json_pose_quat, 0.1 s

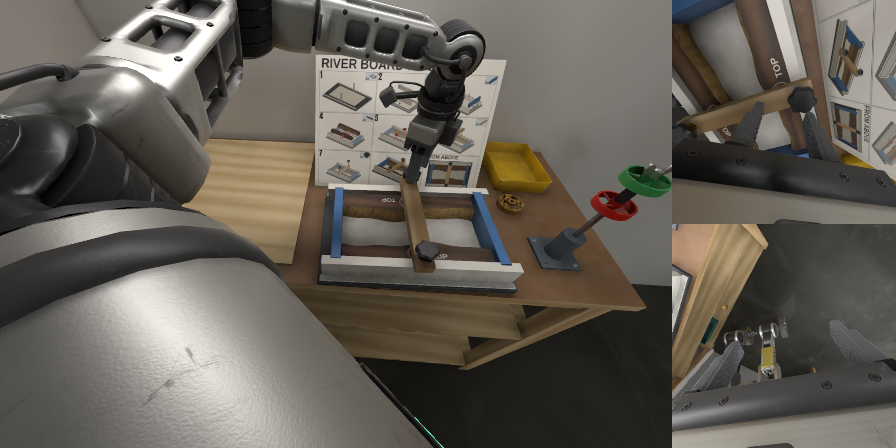R 371 -282 262, 0 0 -100, 0 -100 0, 110. L 499 228 143, 0 0 -100, 98 20 0, 50. Base. Head 45 52. Camera 93 53 483, 43 44 -79, 71 -70 0
{"right": {"position": [0.371, -0.282, 0.262], "rotation": [0.000, 1.000, -0.001, 0.001], "gripper": 0.110}, "left": {"position": [0.499, 0.228, 0.143], "rotation": [0.000, -0.634, -0.773, 0.002], "gripper": 0.050}, "base": [0.000, 0.000, 0.000], "head": [0.791, 0.905]}

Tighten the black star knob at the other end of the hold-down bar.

{"left": {"position": [0.513, 0.241, 0.139], "rotation": [-0.001, -0.513, -0.858, 0.001]}}
